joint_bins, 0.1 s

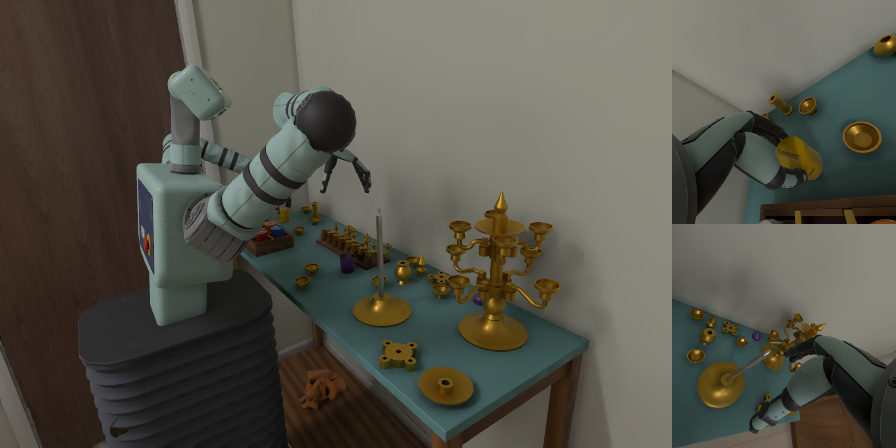R joints -35 139 87 129 145 -125 155, 361 -194 334, 0 -1 -100, 82 -57 1, 81, tips 13 -10 103, 18 89 104, 3 90 105. L joints 80 105 -93 111 70 -48 85, 484 490 93, 1 -2 -100, -90 -43 0, 42, tips 13 -12 104, 18 -67 105, 4 -67 105. Torso joints 205. Base. Camera -121 -992 580, 46 82 -33, 86 -51 -6

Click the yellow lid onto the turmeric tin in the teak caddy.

128 128 128 128 128 128 128 255 128 128 128 128 128 128 128 128 128 126 142 130 144 125 122 139 86 128 128 128 128 128 128 128 128 128 128 128 128 128
